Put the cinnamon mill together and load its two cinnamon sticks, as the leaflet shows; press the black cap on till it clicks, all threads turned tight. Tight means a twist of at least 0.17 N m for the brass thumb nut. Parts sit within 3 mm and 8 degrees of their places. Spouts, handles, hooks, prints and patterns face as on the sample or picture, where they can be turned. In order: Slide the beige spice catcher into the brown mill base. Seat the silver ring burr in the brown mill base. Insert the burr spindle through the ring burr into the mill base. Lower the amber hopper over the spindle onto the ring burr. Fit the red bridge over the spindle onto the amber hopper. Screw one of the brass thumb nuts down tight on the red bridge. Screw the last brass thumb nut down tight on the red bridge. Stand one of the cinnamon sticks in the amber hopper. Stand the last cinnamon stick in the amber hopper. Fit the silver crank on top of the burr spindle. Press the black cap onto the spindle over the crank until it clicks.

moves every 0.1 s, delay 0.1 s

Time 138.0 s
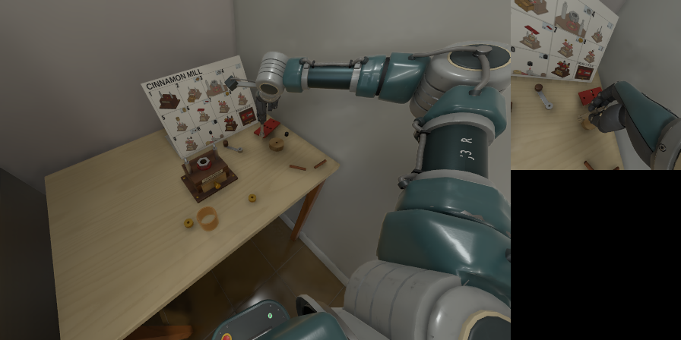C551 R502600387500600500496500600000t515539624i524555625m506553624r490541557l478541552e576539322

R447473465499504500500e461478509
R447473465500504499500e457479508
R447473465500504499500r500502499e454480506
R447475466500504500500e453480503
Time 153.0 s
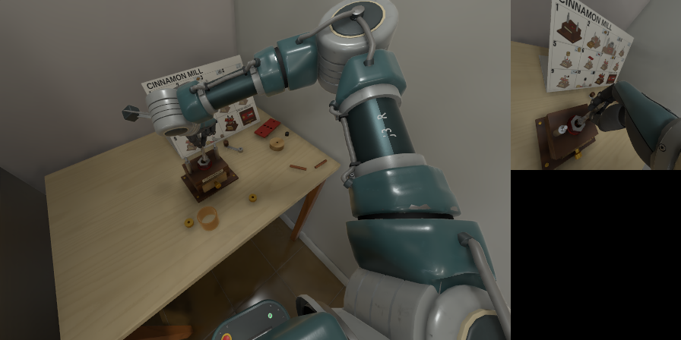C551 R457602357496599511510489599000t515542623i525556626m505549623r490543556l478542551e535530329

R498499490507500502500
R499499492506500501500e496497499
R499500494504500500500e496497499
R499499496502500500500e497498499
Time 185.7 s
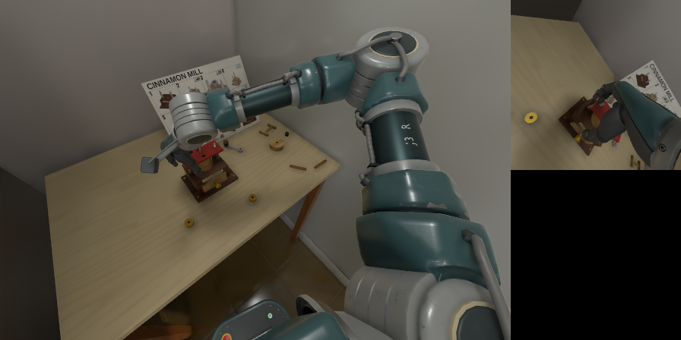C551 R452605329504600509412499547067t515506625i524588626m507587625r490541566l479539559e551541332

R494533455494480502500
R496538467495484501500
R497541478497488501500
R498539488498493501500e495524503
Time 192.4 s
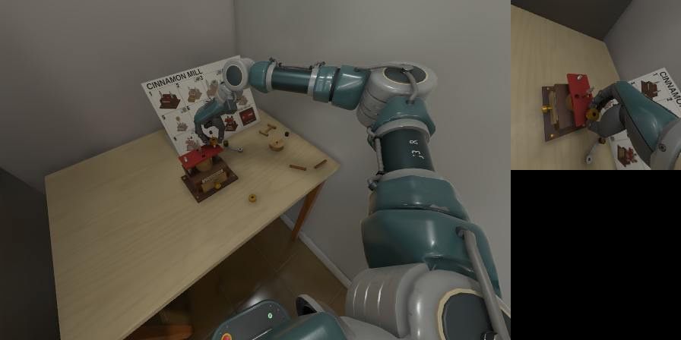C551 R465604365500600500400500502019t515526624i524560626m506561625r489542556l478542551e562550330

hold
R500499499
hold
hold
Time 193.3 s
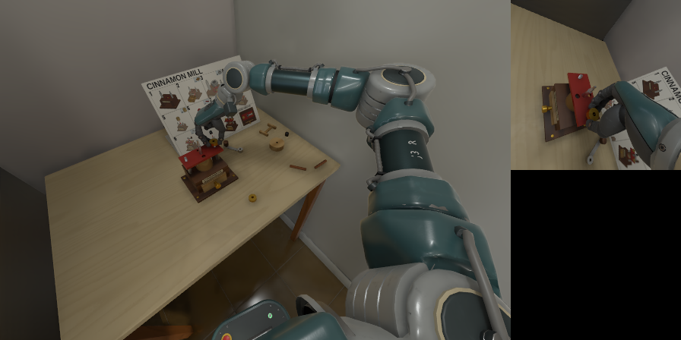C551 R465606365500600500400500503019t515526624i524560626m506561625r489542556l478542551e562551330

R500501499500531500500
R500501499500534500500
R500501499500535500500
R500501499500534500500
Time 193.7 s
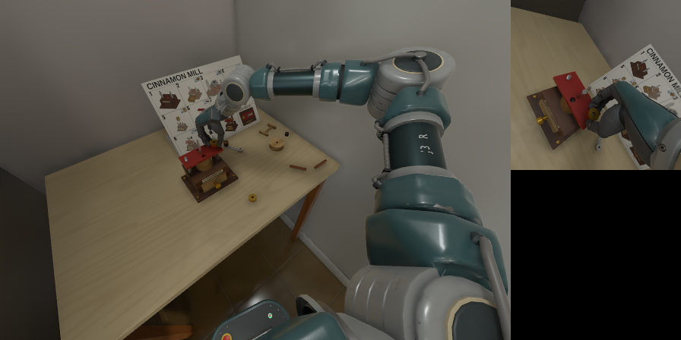C551 R465606365500600499409500541019t516526624i524560626m506560625r489542556l478542551e564543329

R500501499500528500500
R500501499500519500500e492491500
R499501498500512500500
R499501498500509499500
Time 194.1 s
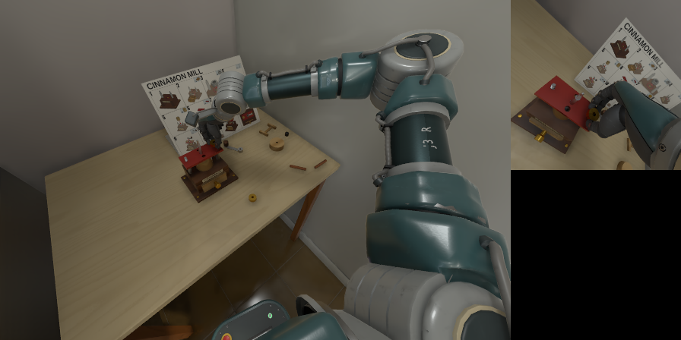C551 R465606365499600499430500572019t516526624i524560626m506560625r489542556l478542551e561538328

hold
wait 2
Rt501508499i499495499m500497499
R499500499t500499500i500499500m500499500
Ri500501500m500501500
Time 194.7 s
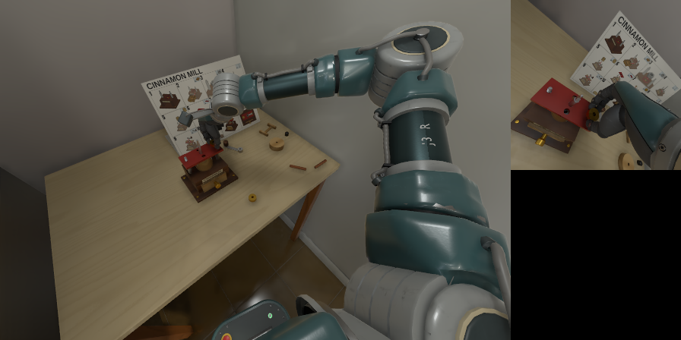C551 R465606365499600500436500577020t515526625i524560626m506560625r489542556l478542551e560537329

Rt500499500i500502500m500502500
R499500499t500499500i500503500m500503500
R497498500t500498500i500503500m500503500
R496498501501500500500t500494499i500510499m500509500r500499502l501498502
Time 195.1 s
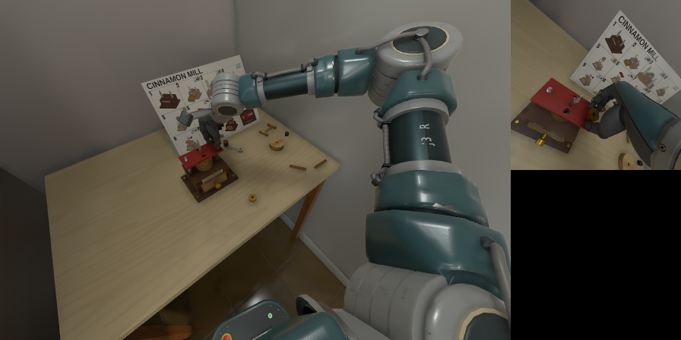C551 R465606365500600499436500577024t515523625i525562626m506562625r489542556l478542551e559537328

R495499501i499509499r500498506l501497503
R490500500501500500500i499506500l500498505
R484499499t500501500
R483499503r500500502
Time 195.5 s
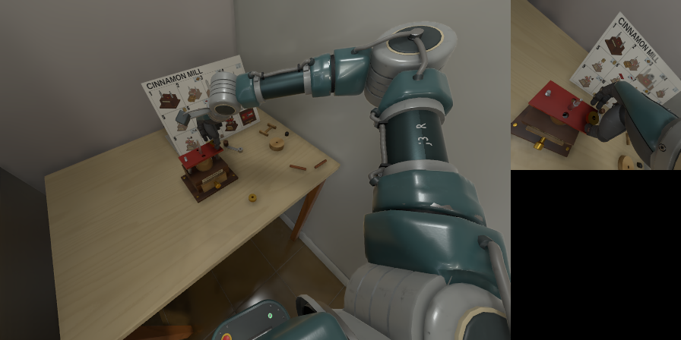C551 R462606366500600500436500577042t515515624i524572626m506571625r490540562l478539555e555537330

R486499510t500505500r500500502l501500502
R494500516t500507500
R504500517t497507500r500500502l501500502
R514500513t495506500r500500502
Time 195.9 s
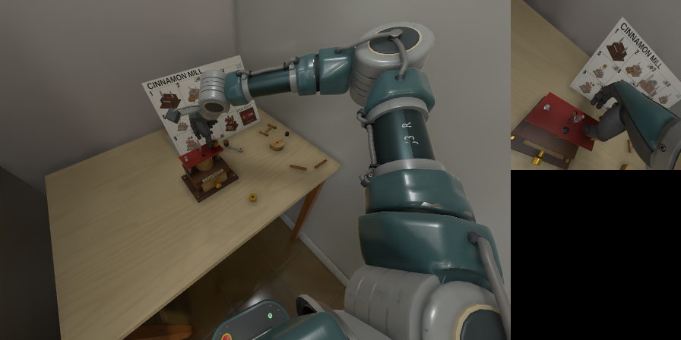C551 R458606370499600500436500577039t521518625i524572626m506571625r490541564l479539558e552538331

R520500507t492502500l500500502
R520500496t491496500l500500501
R516501485t493490501e514498496
R506501479t498488501e507496497
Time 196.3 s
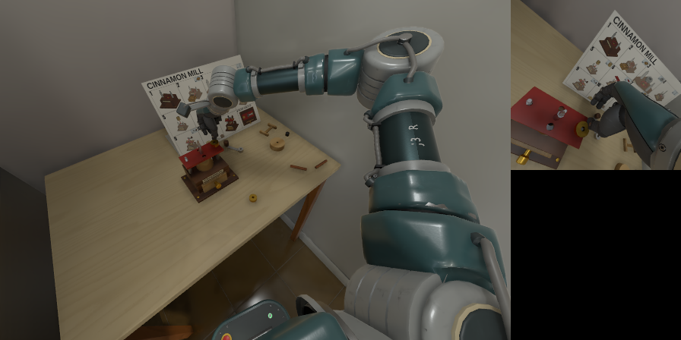C551 R464606372499600500437499577029t512528623i524572626m506571625r490541566l478539560e558538329

R495500480t501491501
R487500486t503494500
R483500494t503498500
R483500503t504501500
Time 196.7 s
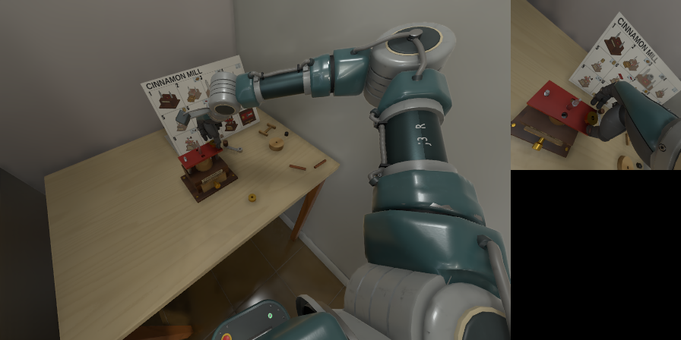C551 R462606366499600500436499577042t512515624i524572626m506571625r490541566l478539560e556537330

R486499510
R495499516t502506500
R504500518t499508500
R513500514t496508499
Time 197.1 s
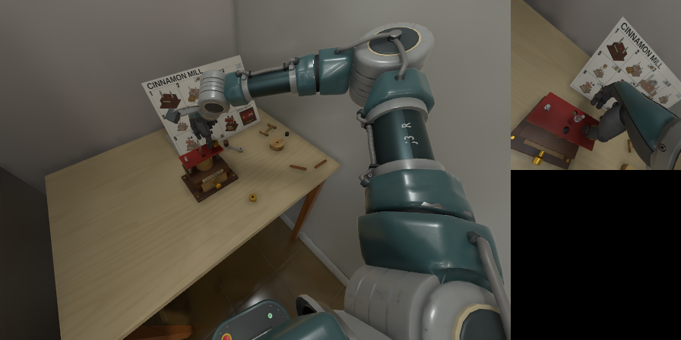C551 R458606370499600500436500577042t521514625i524572626m506571625r490541566l478539560e552538331

R520500507t491506499
R522500497t489499500e517499496
R518501487t490492501e516496495
R507501480t494487502
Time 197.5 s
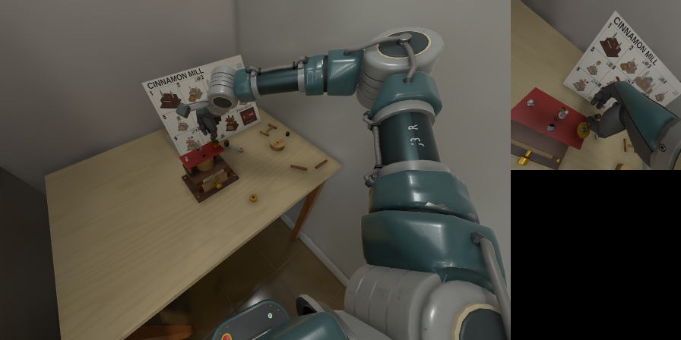C551 R463606372499600500437499577025t515531622i524572626m506571625r490541566l478539560e557538329

R496501479t499488501
R486500485t501492501
R482500493t503496501
R483500503t504500501
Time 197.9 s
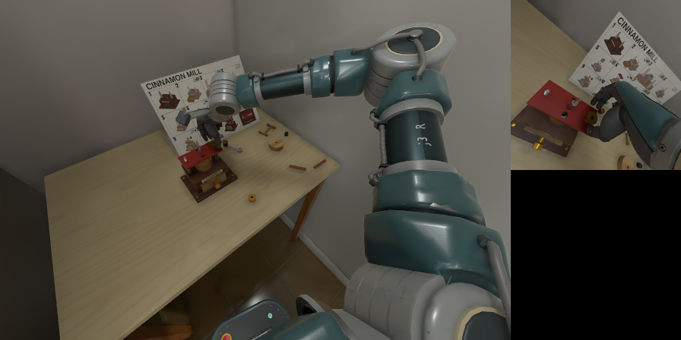C551 R463606366499600500436499577041t510516624i524572626m506571625r490541566l478539560e557537329

R487499511t504503500
R495500516t503506500
R504500518t500509499
R513500514t496509499
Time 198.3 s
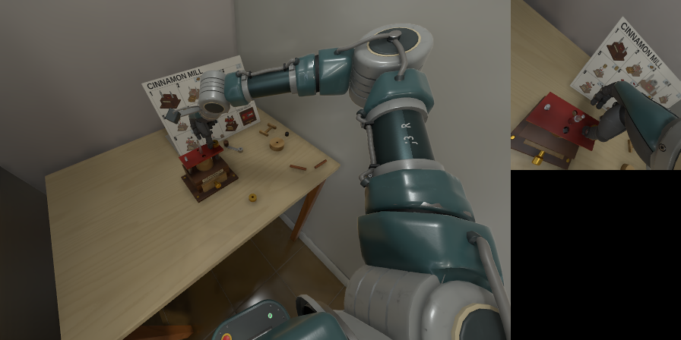C551 R458606369499600500436500577045t519512625i524572626m506571625r490541566l478539560e552538331

R519500509t491507499
R515500509t488500500e509500498
R508500508t489493501
R508500501t494492501
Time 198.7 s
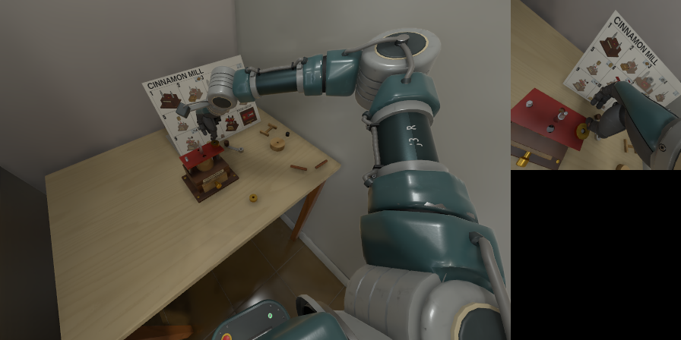C551 R462607374499600500437500577030t516527623i524572626m506571625r490541566l478539560e556539330

R513500492t501497500
R515499483t504501500
R510499477
R501500475500496500500
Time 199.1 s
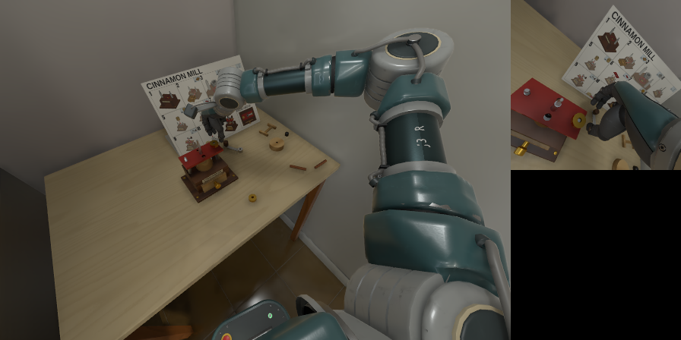C551 R467606371499600500436499577036t514521624i524572626m506571625r490541566l478539560e561539328

R494500477500491500500
R493500485500480499500e504501499
R497501493500470499500e507505499
R500500500500465500500e507514501
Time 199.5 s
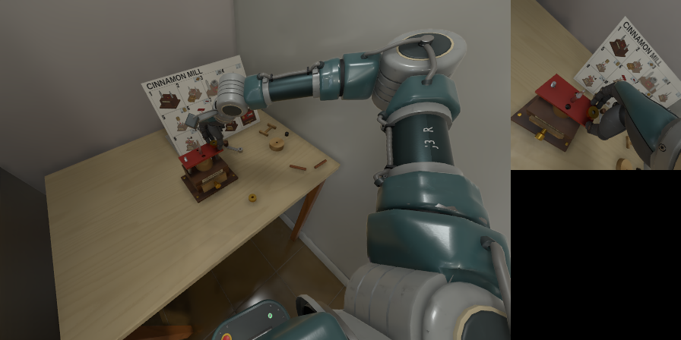C551 R466607364500600500426500568035t515522624i524572626m506571625r490541566l478539560e562539328

R500500500500464501500e506529504
R499499500500464501500e503541506
R499500499500471500500
R500500499500480500500
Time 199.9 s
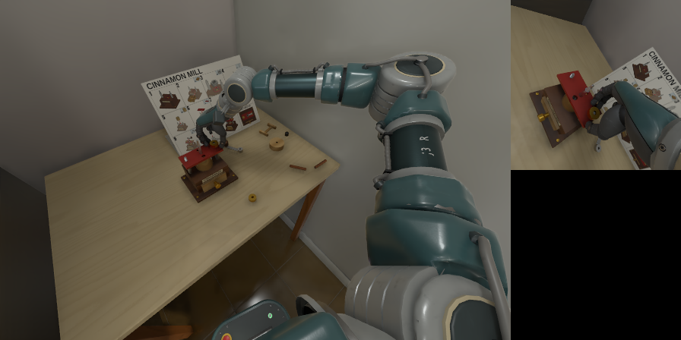C551 R466607364500600501403499525035t515522624i524572626m506571625r490541566l478539560e565548329

R500499498500489500500
hold
hold
hold
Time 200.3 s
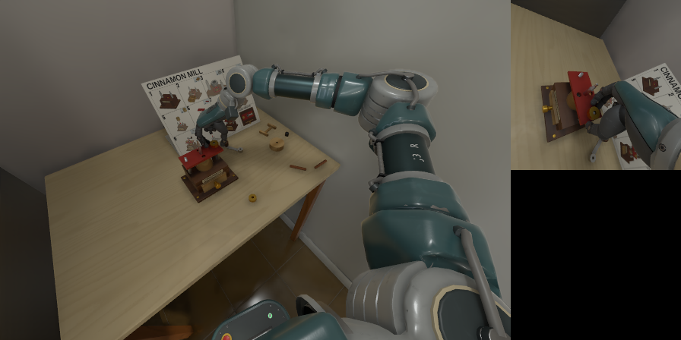C551 R466607364499600500400499506035t515522624i524572626m506571625r490541566l478539560e564553330

Rt500504500i500494499m500496500
Ri500494500m500495500
Rt500504500i500495500m500495500
Rt500503500i500495500m500495500
Rt500503500i500499500m500495500
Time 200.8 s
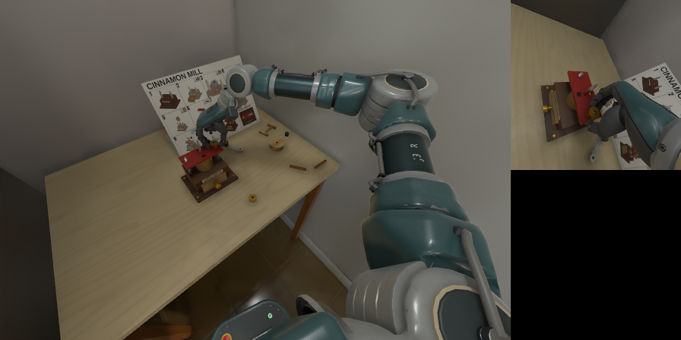C551 R466607364499600500400499506025t515526624i524566626m506566625r490541566l478539560e564553330

R500500499501502500500t500503501m500500499
R500500498501507500500t500501500m500501499
R500500498500514500500t501510497i499492498m500493498r500500499l501500499
R500499498500522500500t502521493i498486496m499487496r500500497l501500497
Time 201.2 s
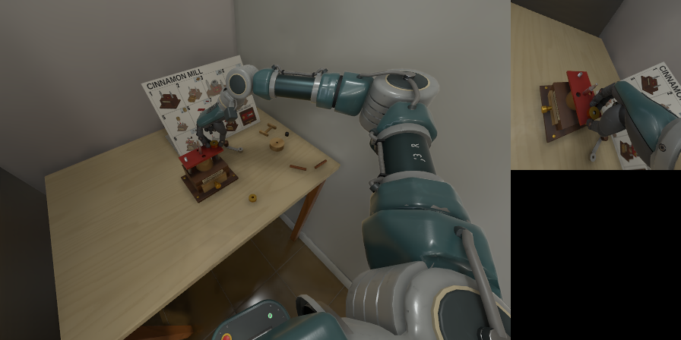C551 R466607364499600501401499512023t515528625i524566626m506566625r490541566l478539560e565552329

R500499498500528500500t502521493i498486496m499487495
R500499498500530500500t502523492i498486496m499487495r500500497l501500497
R499499498500531500500t503526490i498485495m500486494r500500497
R499499498500531499500t503528488i497483494m500484493l501501498
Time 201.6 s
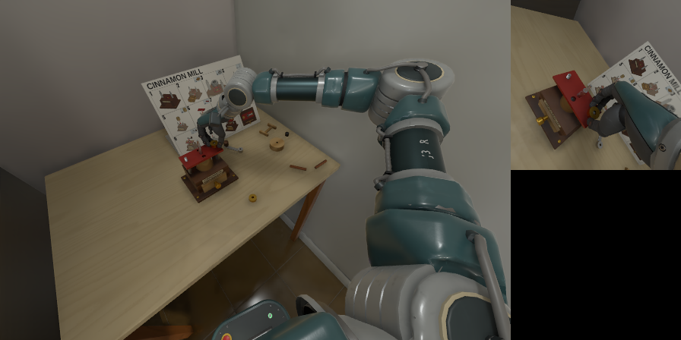C551 R466607364499600500410499544019t515530624i524564626m506564625r490540563l479539556e566548329

R499499498500531499500r500500497l500500498e489489502
R499499498501531500500l500500498
R499499497501531500500t502525490i497485494m499486494r500501497l500500498
R499499498500531500500t502521493i498488496m499489496l500501498
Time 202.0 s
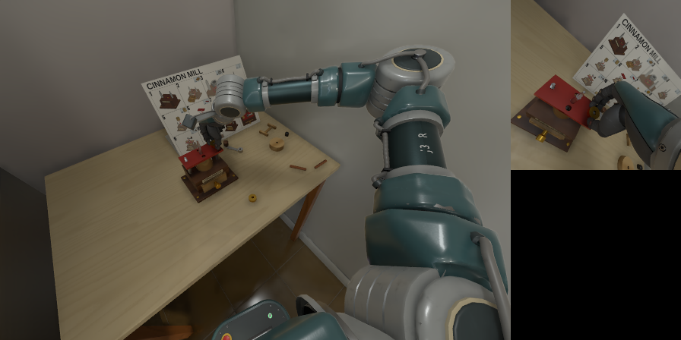C551 R466607364499600501441499581018t515530624i524563626m506563625r490540559l479539553e561543330

R499499498500530500500r500501498e476495505
R499499498500525500500t502519493r500501498l500501499
R499499498500519500500t502521493l500501499
R499499498500510500500r500501499l500501499
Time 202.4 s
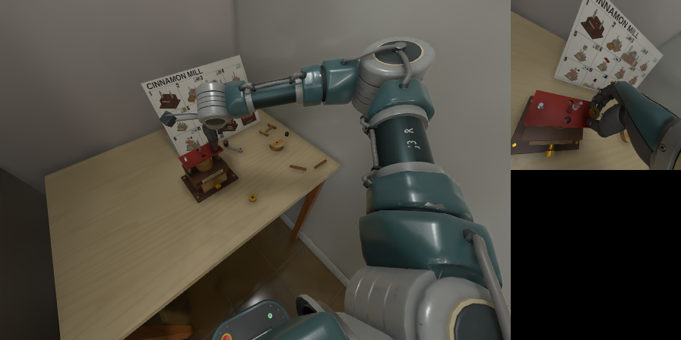C551 R466607364499600501476499597019t515530624i524563625m505563625r490542556l478540551e553542331

Rt501520493r500501499l500501500
Rl500501500
hold
Rt501515496i498491498m500492497
Rt500505499i499497499m500497499
R499498498t500499500i500501500m500501500
R500499498t500499500m500501500
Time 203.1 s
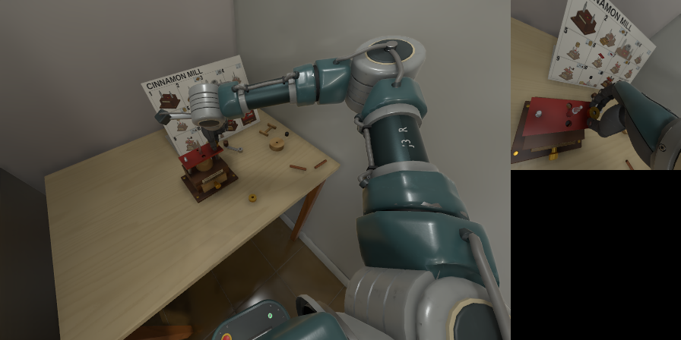C551 R466607364499600501481499598020t515529624i524564626m505564625r490543556l478542551e552542331

R500500498500497500500t500499500i500501500m500501500
R500500499500489500500t500498500i500502500m500502500
R500500499499479500500t500495500i500506500m500506500r500499502l500499501e515503497
R500500499499469500500t500495500m500507499l501498503
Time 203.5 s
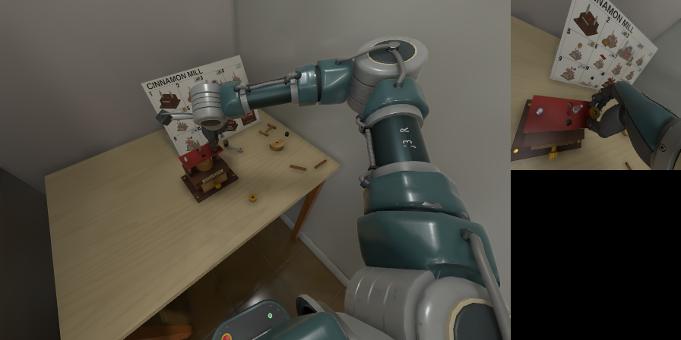C551 R466607364499600501475499597024t515527624i524566626m505566626r490543556l478542551e554542331

R501499499500462500500t500496500m501504499r500498506l501497504
R501499499500459500500m501501500r500499504l501499505e524507494
R500499500501459500500
R499499500501464501500r500499503l500500502
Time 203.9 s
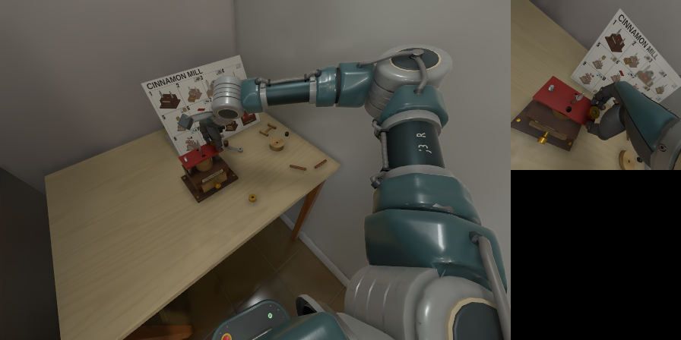C551 R466607364500600500427500568035t515522624i524572626m506572625r490541561l479539556e564544329

R499500499500471501500i499500500l500500502
R500500499500483500500r500499503
Rl500500502
Rr500500502
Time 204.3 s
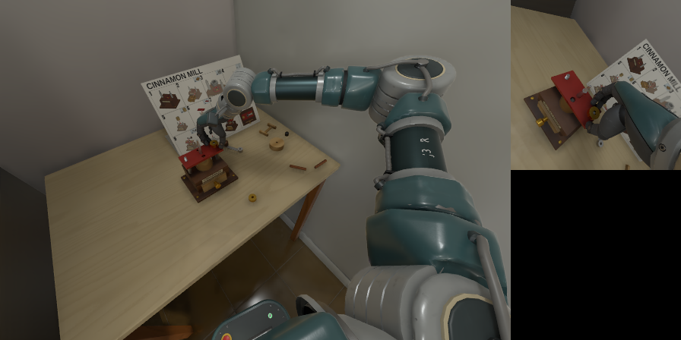C551 R466607364499600500409499541035t515522624i524572626m506572625r490539564l478539558e566547329

R500499498500499500500r500501501
hold
Rl501500500
R499500498t500501501i500496500m500497500
